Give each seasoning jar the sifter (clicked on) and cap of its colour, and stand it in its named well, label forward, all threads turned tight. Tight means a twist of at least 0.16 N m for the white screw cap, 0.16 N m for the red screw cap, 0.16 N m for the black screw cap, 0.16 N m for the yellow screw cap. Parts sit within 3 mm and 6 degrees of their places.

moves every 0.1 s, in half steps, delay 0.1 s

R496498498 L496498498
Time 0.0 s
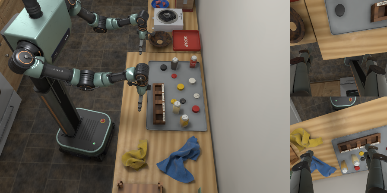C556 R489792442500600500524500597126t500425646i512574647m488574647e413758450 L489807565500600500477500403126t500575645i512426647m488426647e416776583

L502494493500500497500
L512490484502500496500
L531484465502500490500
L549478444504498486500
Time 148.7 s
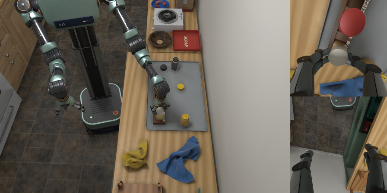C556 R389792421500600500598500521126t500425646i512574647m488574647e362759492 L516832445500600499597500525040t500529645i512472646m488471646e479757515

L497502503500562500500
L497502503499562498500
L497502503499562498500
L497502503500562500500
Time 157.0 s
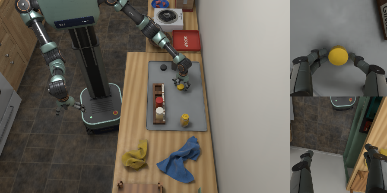C556 R389793421500600500598500521126t500425646i512574647m488574647e362759491 L556855509500600500415500552056t500537645i512464646m488464647e501766559

Lt500495500i500505500m500505500
Lt500495500i500505500m500505500
Lt500495500i500505500m500505500
Lt500501500i500501500m500501500
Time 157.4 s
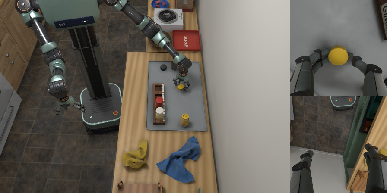C556 R389793421500600500598500521126t500425646i512574647m488574647e362759491 L556855509500600500415500552044t500531646i512470647m488470647e501766559

Lt500492498i500505499m500506499
Lt500483495i500511497m500512497
Lt500476492i500516495m500517495
L496490501t500479493i500516496
L496478501t500478493i500517496m500518495
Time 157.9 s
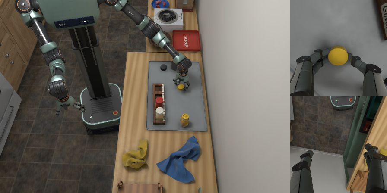C556 R389793421500600500598500521126t500425646i512574647m488574647e362759491 L556855509500600500415500552040t500529645i512471646m488471647e501766559

L496458495500482500500t500479493
L493440483500454500500
L488430471500428500500
L484430464500412500500
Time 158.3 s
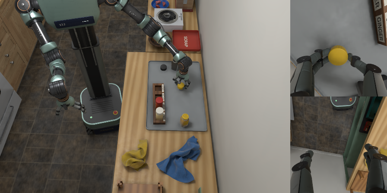C556 R389793421500600500598500521126t500425646i512574647m488574647e362759491 L555848507500600500408500539040t500529645i512472646m488471647e503765562

L484432461500402500500
L483432459500398500500
L484436461500402500500
L485444465500418500500
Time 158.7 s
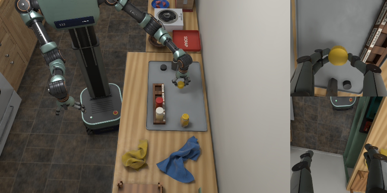C556 R389793420500600500598500521126t500425646i512574647m488574647e362759491 L553834499500600500404500473040t500529645i512472646m488471647e504762562

L486454472500440500500
L489466481500462500500
L494478490500478500500
L496488495
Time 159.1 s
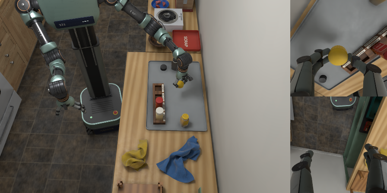C556 R389793420500600500598500521126t500425646i512574647m488574647e362759492 L550825492500600500426500433040t500529645i512472646m488471647e505761558

hold
hold
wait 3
L495498504
hold
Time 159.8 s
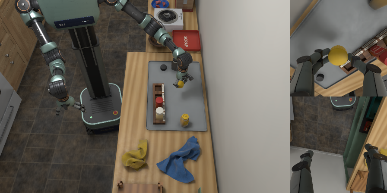C556 R389793421500600500598500521126t500425646i512574647m488574647e362759492 L550824492500600500429500430040t500529645i512472646m488471647e505761557

hold
hold
B502499500
B509498500
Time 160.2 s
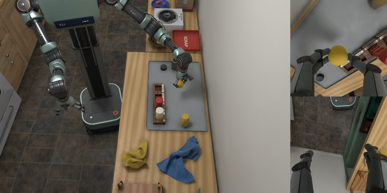C556 R389793421500600500598500521126t500425646i512574647m488574647e362759492 L550824492500600500428500430040t500529645i512472646m488471647e505761558

B521495500
L497498497 B533492500
B543489500
B550487500
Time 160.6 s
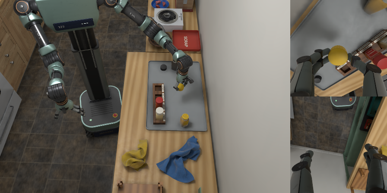C556 R389792412500600500598500521126t500425646i512574647m488574647e362759483 L550824483500600500429500430040t500529645i512472646m488471647e504761549

B555485500
B555486500
B553487500
B546488500
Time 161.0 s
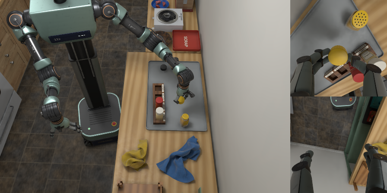C556 R388793386500600500598500521126t500425646i512574647m488574647e361759461 L549824458500600501428501430040t500529645i512472646m488471647e503761527

B539490500
B528493500
B516496500
hold
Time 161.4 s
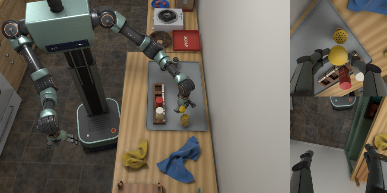C556 R387793371500600501598500521126t500425646i512574647m488574647e361759444 L548824443500600501428501430040t500529645i512472646m488471647e503761511

hold
L497494508
hold
hold
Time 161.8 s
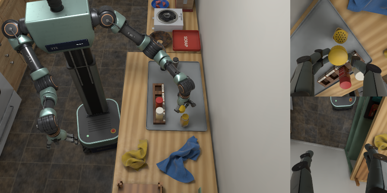C556 R387792373500600500598500521126t500425646i512574647m488574647e361759443 L548824444500600500429500430040t500529645i512472646m488471647e503761510

hold
hold
hold
hold
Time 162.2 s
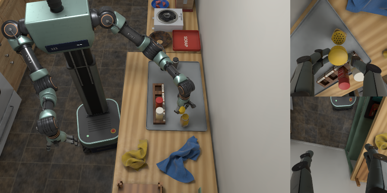C556 R387793371500600500598500521126t500425646i512574647m488574647e360759443 L548824442500600500429500430040t500529645i512472646m488471647e503761509

hold
hold
hold
hold
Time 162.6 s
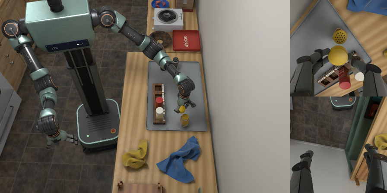C556 R387792372500600500598500521126t500425646i512574647m488574647e360759443 L548824443500600500429500430040t500529645i512472646m488471647e503761509

hold
hold
hold
hold
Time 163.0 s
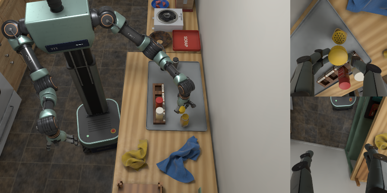C556 R387793372500600500598500521126t500425646i512574647m488574647e360759443 L548824443500600500429500430040t500529645i512472646m488471647e503761509

hold
hold
hold
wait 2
L500498497497500497500
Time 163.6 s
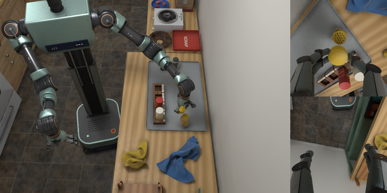C556 R387793372500600500598500521126t500425646i512574647m488574647e360759443 L548824443500600500429500430040t500529645i512472646m488471647e503761509

L506500492495500494500
L512502484492500491500
L514504480491500489500
L514506480492500488500
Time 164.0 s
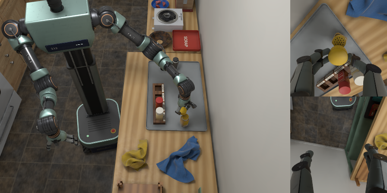C556 R387793372500600500598500521126t500425646i512574647m488574647e360759443 L551825440505600496429501430040t500529645i512472646m488471647e503761509

L512506484492500488500
L508506488493500492500
L506506492496500495500
L502506496497500497500
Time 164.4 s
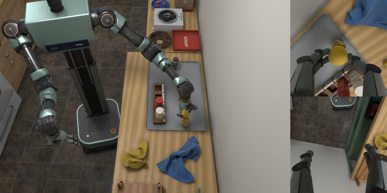C556 R387793372500600500598500521126t500425646i512574647m488574647e360759443 L553827437511599492429502430040t500529645i512472646m488471647e502762507

L499506498
L497506503
L497504503
L498502501
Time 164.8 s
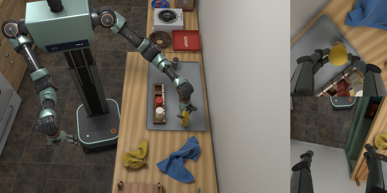C556 R387793372500600500598500521126t500425646i512574647m488574647e360759443 L554828436512599491429502430040t500529645i512472646m488471647e501763506

L500500500t500479494i500518495m500518495
L502498499501500502500
L500498500503500503500
L500500500504500505500
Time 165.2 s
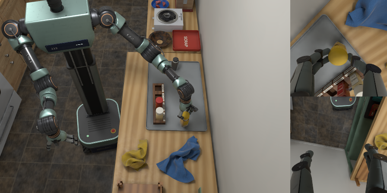C556 R387793372500600500598500521126t500425646i512574647m488574647e360759443 L555829436511599492429502430040t500529645i512472646m488472646e500763505

L500500500507500508500
L500502500508500509500
L498502501508500512500
L498502501506500510500
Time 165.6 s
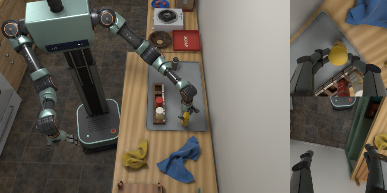C556 R387793372500600500598500521126t500425646i512574647m488574647e360759443 L555830435505600496429501430040t500529645i512472646m488472646e500761498

L498502501507500508500
hold
L494498502
hold
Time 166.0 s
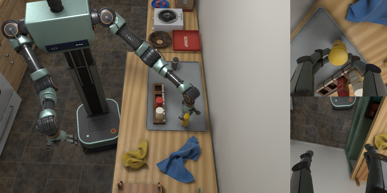C556 R387793372500600500598500521126t500425646i512574647m488574647e360759443 L555831435500600500429500430040t500529645i512472646m488472646e500757491

L495496504500500500500
hold
hold
L496504501
L496510501500502500500
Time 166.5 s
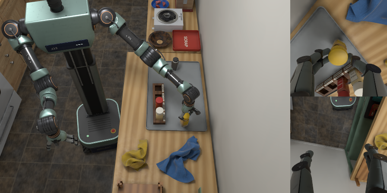C556 R387793372500600500598500521126t500425646i512574647m488574647e360759443 L555831435500600500429500430040t500529645i512472646m488472646e500757491

L497510503500516500500
L497504503500534500500
L495504504500554500500
L497504503500570500500
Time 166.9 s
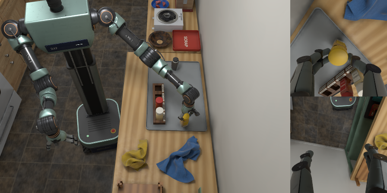C556 R387792372500600500598500521126t500425646i512574647m488574647e360759443 L555833435500600500421500439040t500529645i512472646m488472646e499756490

L497504503498586501500
L497504505498596501500
L497504505500584500500
L495504504500564500500
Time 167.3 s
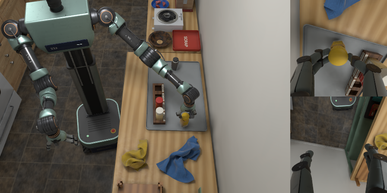C556 R387793372500600500598500521126t500425646i512574647m488574647e360759443 L555833435500600500400500491040t500529645i512472646m488472646e499757490

L497502503500534500500
L497500503
L497498503
L495496504500502500500
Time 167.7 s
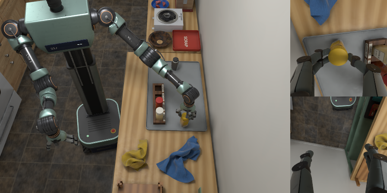C556 R387793372500600500598500521126t500425646i512574647m488574647e360759443 L555833435500600500402500520040t500529645i512472646m488472646e499757490

hold
hold
L497496503
hold
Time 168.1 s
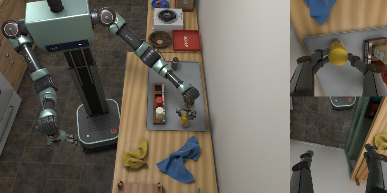C556 R387793372500600500598500521126t500425646i512574647m488574647e360759443 L555833435500600500402500521040t500529645i512472646m488472646e499757491

hold
hold
L497486503t500471489i500523493m500524493
L494476505500498500500t500469488i500524492m500525492
L484464509500494500500t500469487
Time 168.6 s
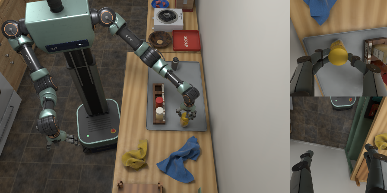C556 R387793372500600500598500521126t500425646i512574647m488574647e360759443 L555831435500600500402500520039t500529645i512472646m488472646e499757491

L467460513500490500500
L445462519500482500500
L430466524500476500500
L430472524500478500500
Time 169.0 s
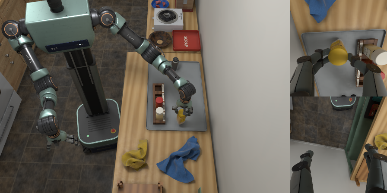C556 R387793372500600500598500521126t500425646i512574647m488574647e360759443 L547825438500600500401500511039t500528645i512472646m488472646e501761502

L439478519498484501500
L457484514498488501500
L473490508
L486494505501498502500
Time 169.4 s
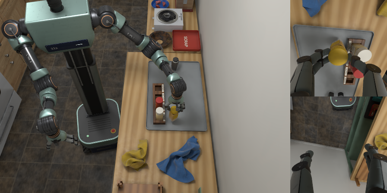C556 R387793372500600500598500521126t500425646i512574647m488574647e360759443 L536821441500600499400500500039t500528645i512472646m488472646e502764513

L494496502
hold
hold
B499500501
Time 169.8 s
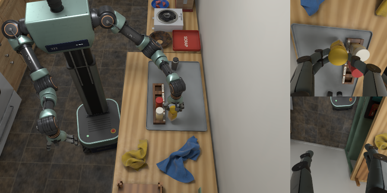C556 R387793372500600500598500521126t500425646i512574647m488574647e360759443 L536821441500600500400500499039t500528645i512472646m488472646e502764514

B492497511
B481493528
B471490541
B470490542
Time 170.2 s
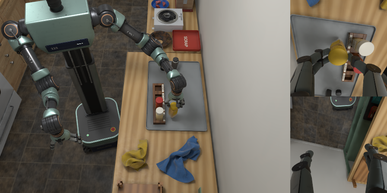C556 R393794375500600501597500526126t500425646i512574647m488574647e361759445 L537822452499600501400499494039t500528645i512472646m488472646e500764521

B478493530
B489498517
B491504518
B485508530
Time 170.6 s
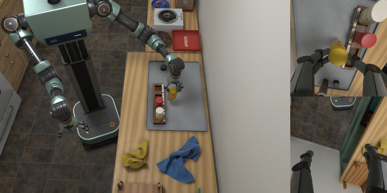C556 R399791388500600499594500534126t500425646i512574647m488574647e364759453 L537820477500600499401500486039t500528645i512472646m488472646e495764541

B479510542
B479510540
B485507526
hold
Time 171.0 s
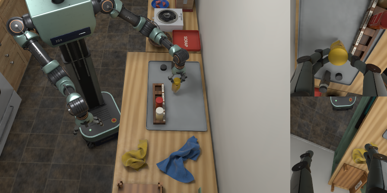C556 R418792398500600500590500544126t500425646i512574647m488574647e374759460 L546822501499600500403499476039t500528645i512472646m488472646e495764562

hold
hold
hold
hold
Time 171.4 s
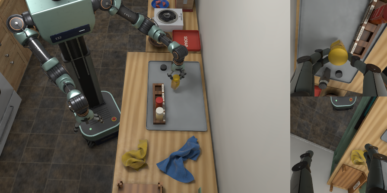C556 R417793398500600501590500544126t500425646i512574647m488574647e374759461 L544821501500600500403500475039t500528645i512472646m488472646e494764564

hold
hold
hold
hold
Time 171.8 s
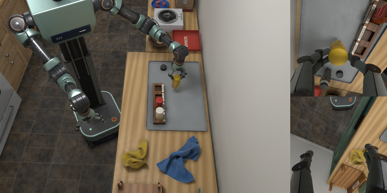C556 R418792401500600500590500544126t500425646i512574647m488574647e375759462 L545821504500600500403499475039t500528645i512472646m488472646e495763565

hold
R497500497 L497496497
hold
hold
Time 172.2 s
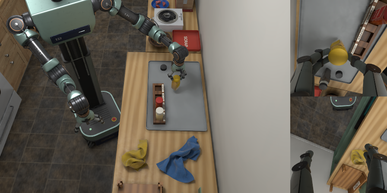C556 R418793399500600500590500544126t500425646i512574647m488574647e375759462 L545821502500600500403500475039t500528645i512472646m488472646e495764564

hold
hold
hold
hold
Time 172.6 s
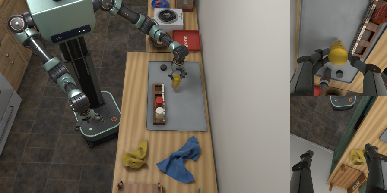C556 R418792400500600500590500544126t500425646i512574647m488574647e375759462 L545821503500600500403500475039t500528645i512472646m488472646e495764565

L484496500500492500500
L469496504500482500500
L441496506500462500500
L422496508500442500500
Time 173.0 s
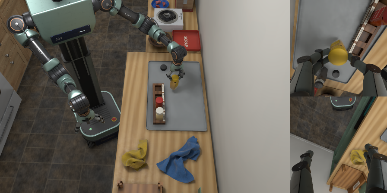C556 R418793399500600500590500544126t500425646i512574647m488574647e375759462 L541821503499600500406500467039t500528645i512472646m488472646e494764567

L410496507500430500500
L409496505500426500500
L423496503500436500500
L437498504500452500500
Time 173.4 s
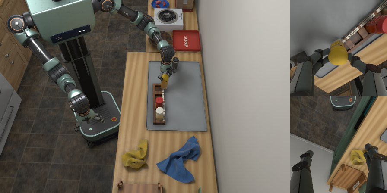C556 R418792400500600500590500544126t500425646i512574647m488574647e375759462 L524821504500600500432500427039t500528645i512472646m488472646e491765576

L456498504500468500500
L471498504501482502500
L484496500501492502500
hold
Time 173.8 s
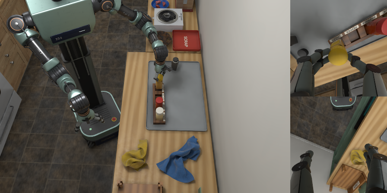C556 R418792400500600500590500544126t500425646i512574647m488574647e375759462 L516821504500600500448500414039t500528645i512472646m488472646e488767579

L496496501
hold
hold
hold
hold
